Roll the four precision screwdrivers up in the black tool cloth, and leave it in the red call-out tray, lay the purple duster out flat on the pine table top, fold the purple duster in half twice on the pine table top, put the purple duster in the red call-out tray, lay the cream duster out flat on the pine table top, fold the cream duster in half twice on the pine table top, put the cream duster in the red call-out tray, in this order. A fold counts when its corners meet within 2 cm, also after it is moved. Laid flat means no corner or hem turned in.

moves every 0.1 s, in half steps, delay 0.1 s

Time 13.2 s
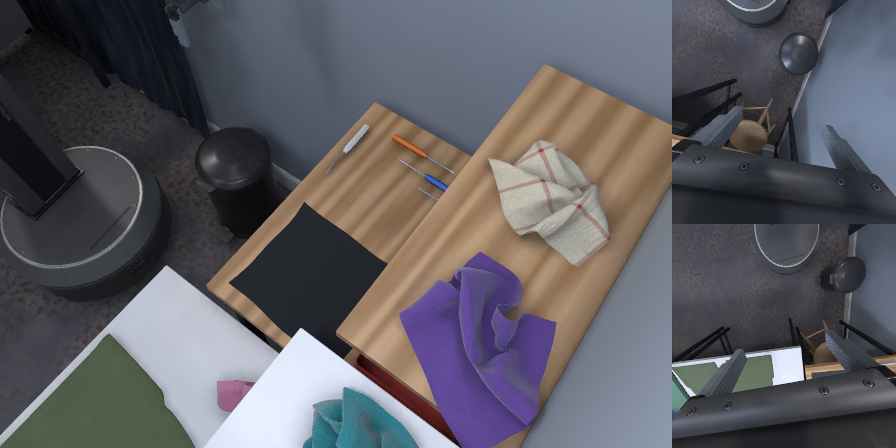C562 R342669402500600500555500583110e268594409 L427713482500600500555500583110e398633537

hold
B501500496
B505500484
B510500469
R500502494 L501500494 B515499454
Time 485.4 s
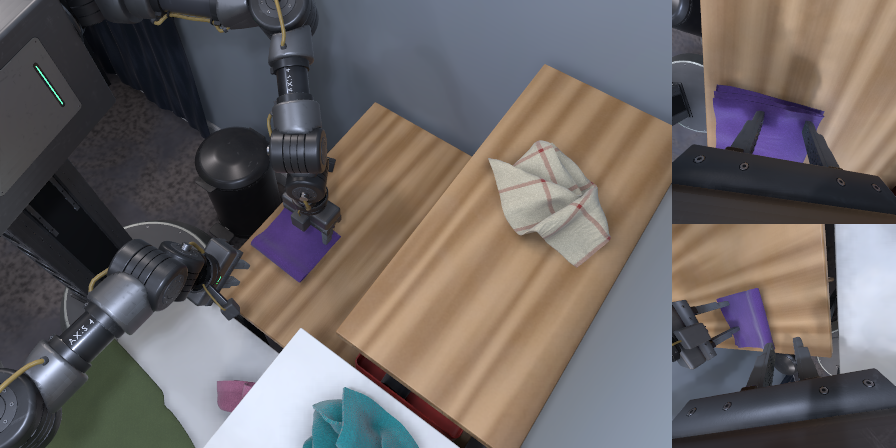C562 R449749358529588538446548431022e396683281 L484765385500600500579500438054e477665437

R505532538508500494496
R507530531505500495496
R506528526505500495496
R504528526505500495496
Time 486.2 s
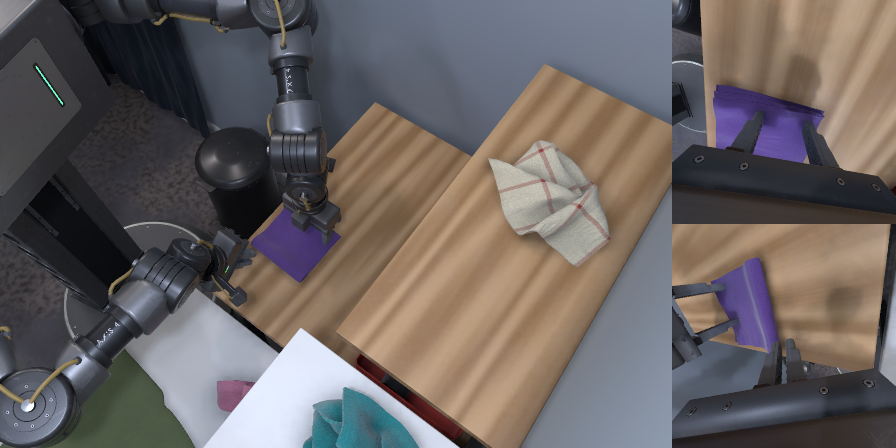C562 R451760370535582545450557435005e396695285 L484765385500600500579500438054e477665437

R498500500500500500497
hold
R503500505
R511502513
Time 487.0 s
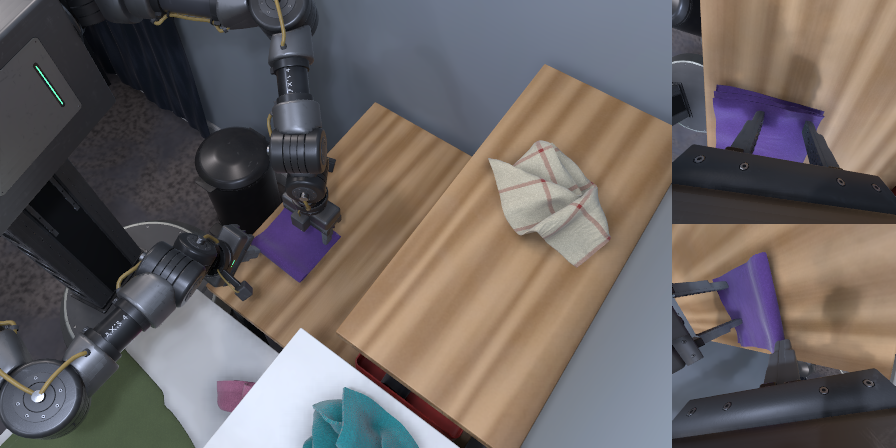C562 R454761373535582545450557435000e399696289 L484765385500600500579500438054e477665437

R510508511
R508508510
R508508508
R506508510
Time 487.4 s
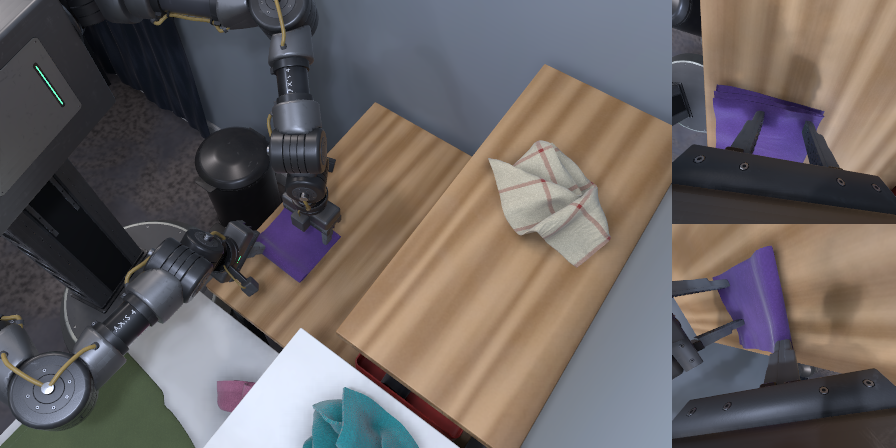C562 R456762375535582546450558436000e400697291 L484765385500600500579500438054e477665437

R504508507
R503508503
R502508500
R500506500
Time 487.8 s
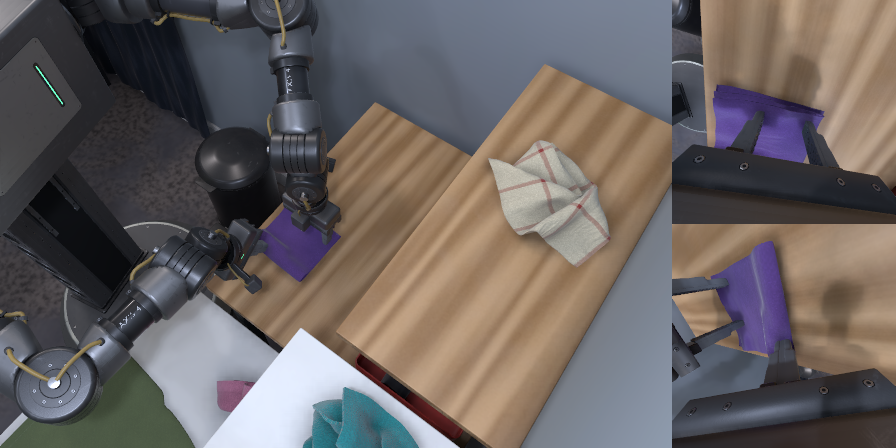C562 R457764377535582546450558436000e400698293 L484765385500600500579500438054e477665437

R500504500
hold
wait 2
L500492500
L500482502
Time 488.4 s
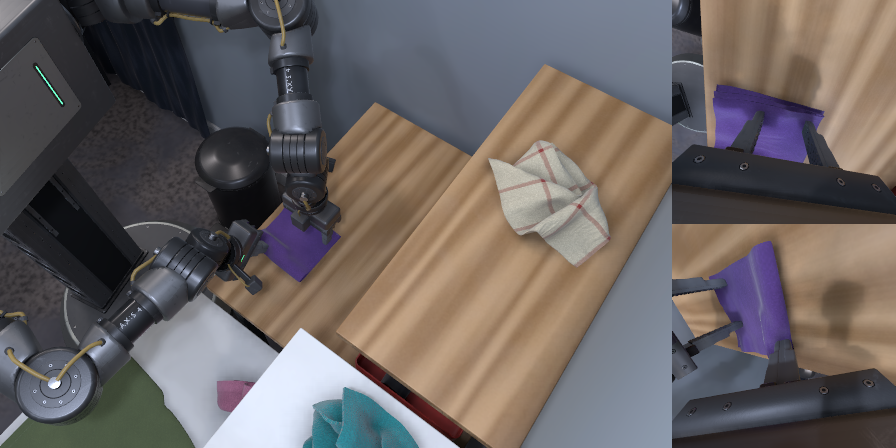C562 R457764377535582546450558436000e400698293 L484765385500600500579500438054e477665437

L500476502
L495478503500500500496
L490484506
L483490508500500500496
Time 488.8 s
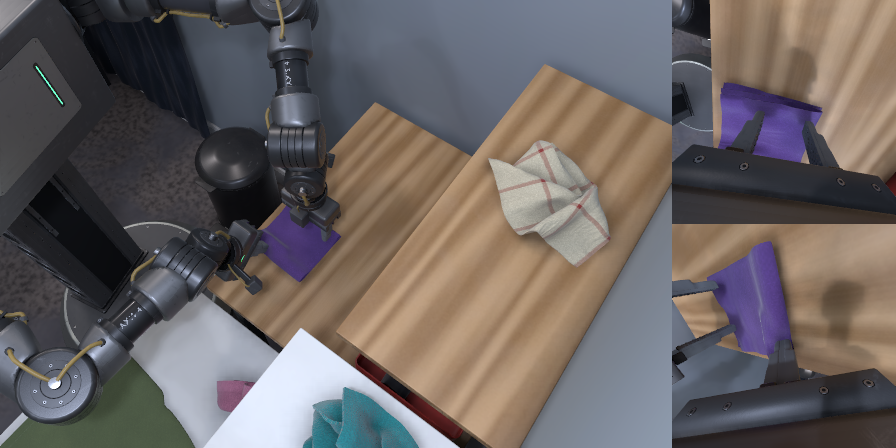C562 R457764377535582546450558436000e400698293 L483761385500600500579500438054e477662439

L481494512500500500496
L478496513e501492511
L478498513500500500496e501490511
L476498513
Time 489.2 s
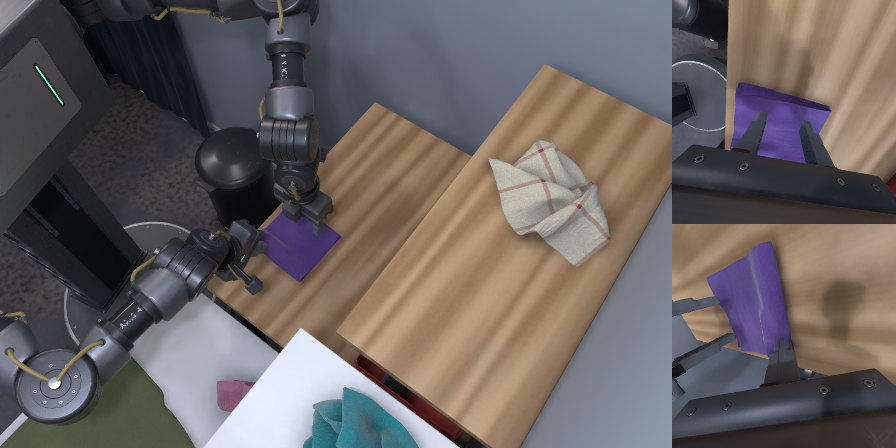C562 R457764377535582546450558436000e400698293 L479760388500600500579500438042e478660441

L476498514500500502496
L478498515
L478500513500500500496
L476502513
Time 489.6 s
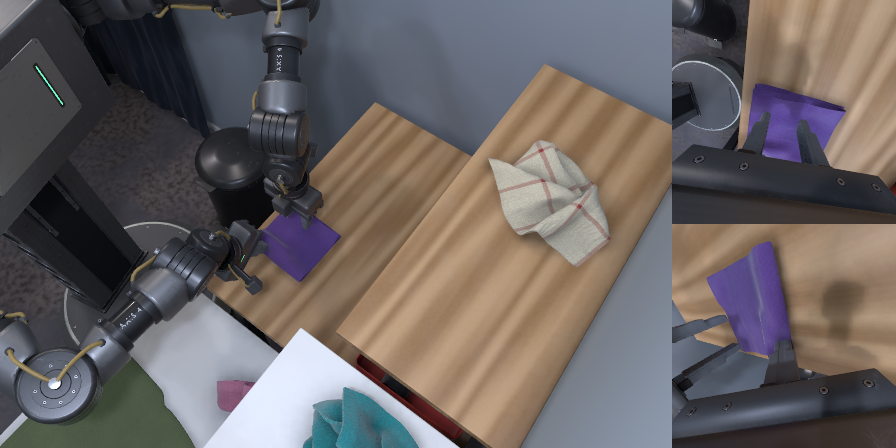C562 R457764377535582546450558436000e400698293 L474759391500600500579500438034e478660444

L477506511500500500496
L479508511
L488508507500500500496
L495504503
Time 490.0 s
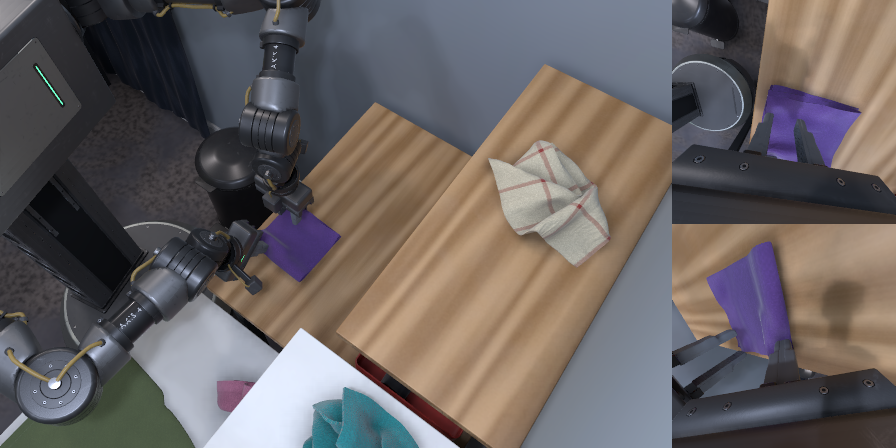C562 R457764377535582546450558436000e400698293 L470760393500600500579499438026e478661445

L500500500500500500496
hold
L500500500500500500496
hold
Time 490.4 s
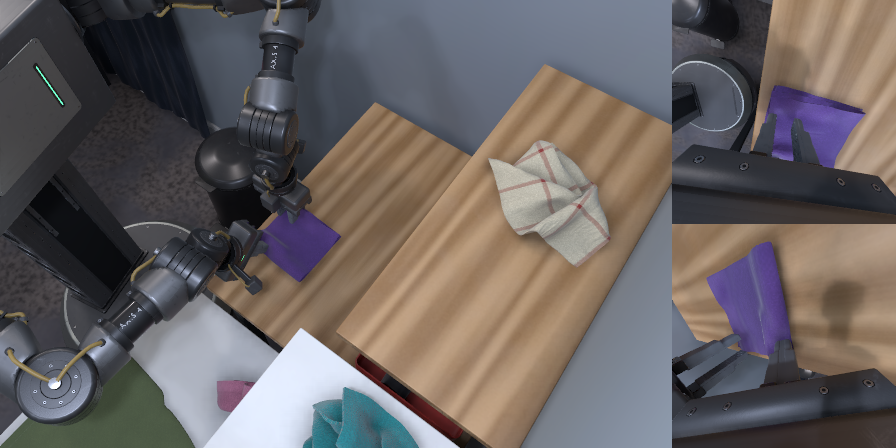C562 R457764377535582546450558436000e400698293 L470760393501600499579499438018e478661445

L500500500500500500496
hold
L500500500500500500496
hold
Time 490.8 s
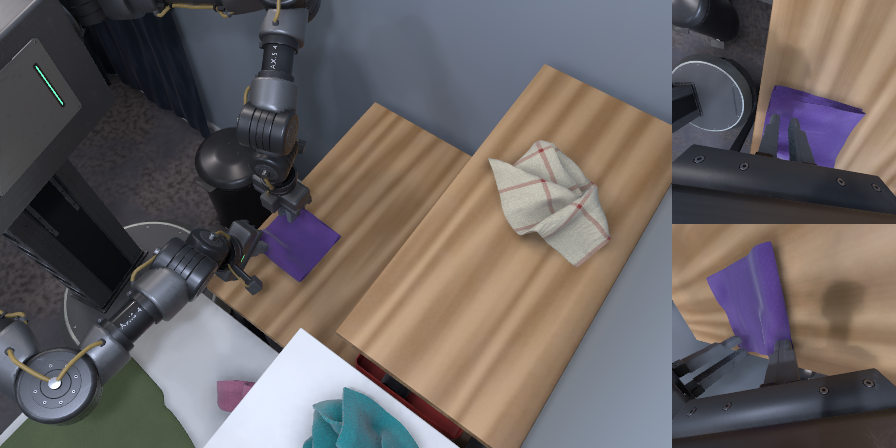C562 R457764377535582546450558436000e400698293 L469761393501600499579499439014e478661445

L500500500500500502497
hold
L500500500500500500518
L500506500
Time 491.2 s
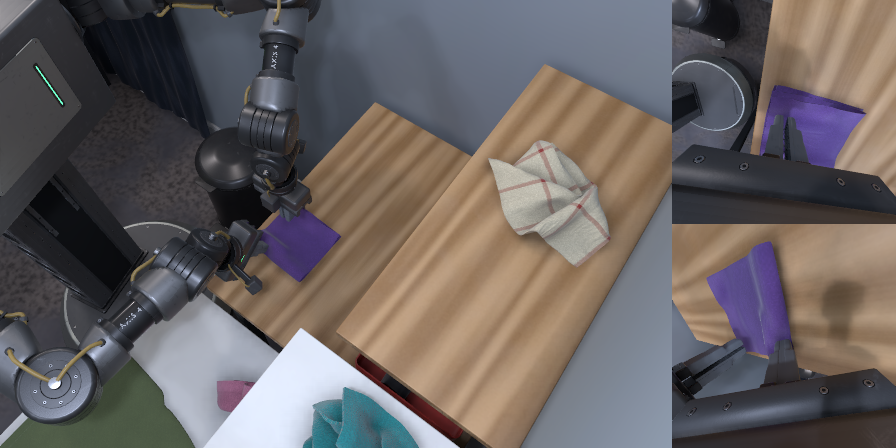C562 R457764377535582546450558436000e400698293 L469761393500600499579500439004e478661446

L502512500
L502516499
L502516499
L502516499502500500500
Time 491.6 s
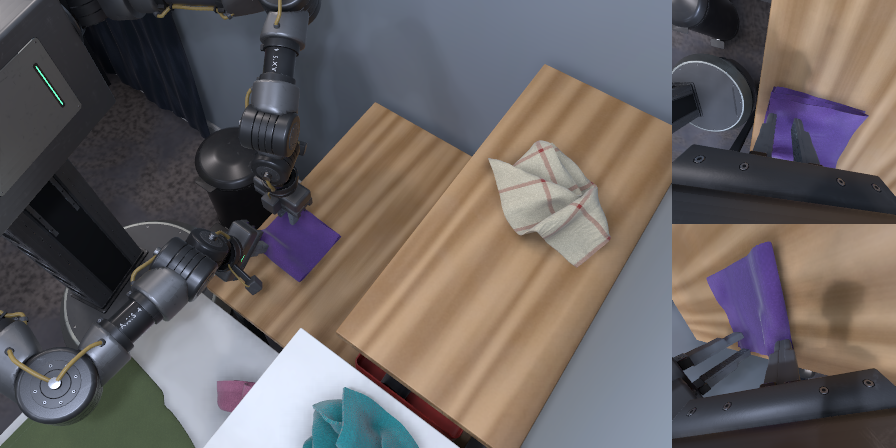C562 R457764377535582546450558436000e400698293 L470763393500600499579500438022e478663445

L502514499
L502510499
hold
L502502500
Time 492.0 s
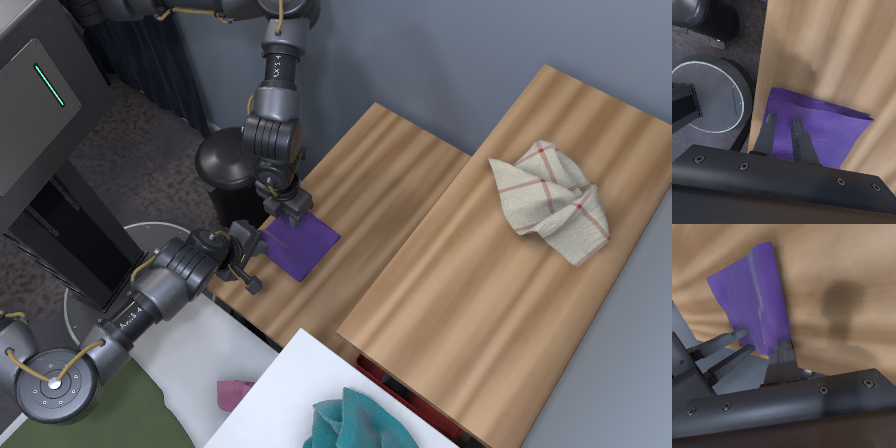C562 R457764377535582546450558436000e400698293 L470765393500600500579500438022e478665444

L503502503
L505502505
L507502506
L507502506
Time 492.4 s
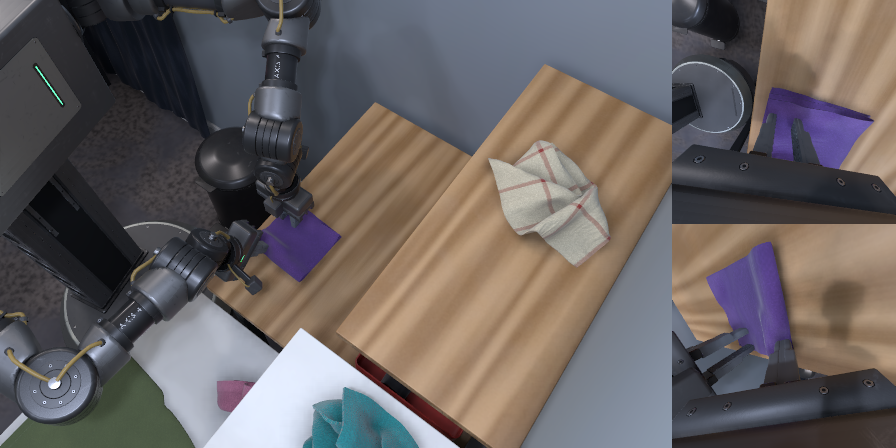C562 R457764377535582546450558436000e400698293 L470765393500600500579500438022e478665445

L506502508
L506502508
L506502508
hold
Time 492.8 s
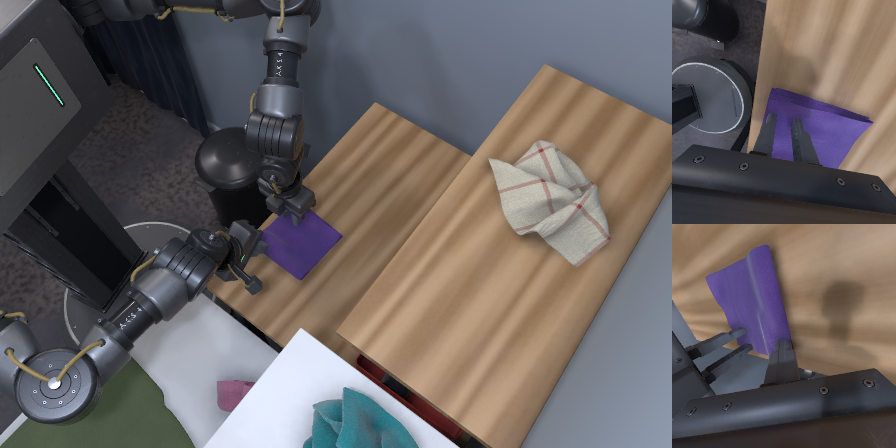C562 R457764377535582546450558436000e400698293 L471765394500600500579500438022e479665446

hold
hold
L503504505
L505504505
L506504508
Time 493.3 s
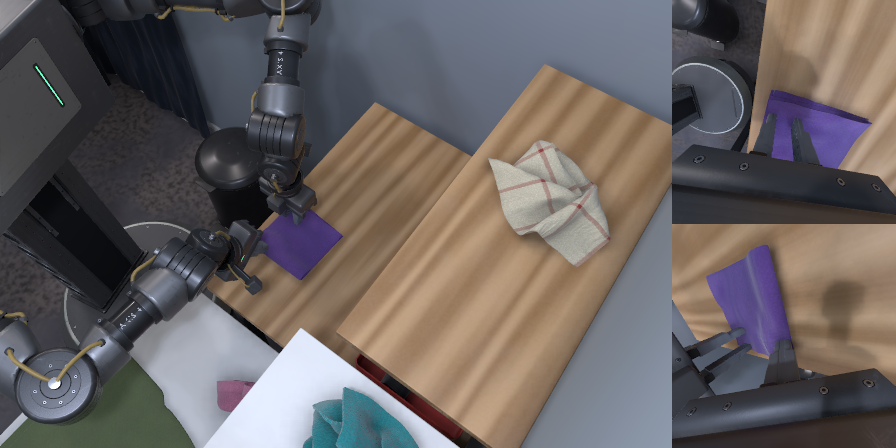C562 R457764377535582546450558436000e400698293 L472765395500600500579500438022e479665446

L506504508
L506504508
L506504508
hold
